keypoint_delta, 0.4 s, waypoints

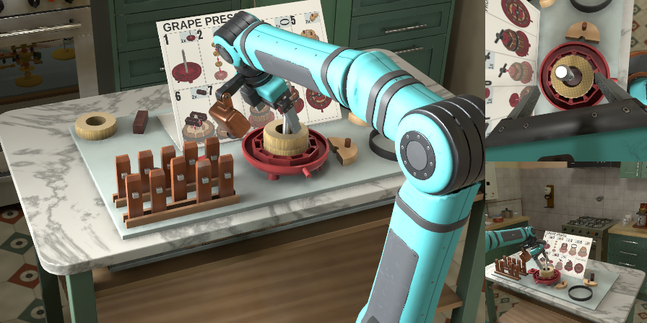R 77 790 1492, 34 89 31, 62 3 -78, 106. Camera 914, 0 52 86, 100 -1 0

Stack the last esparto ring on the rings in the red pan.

R375481502494501500498501502
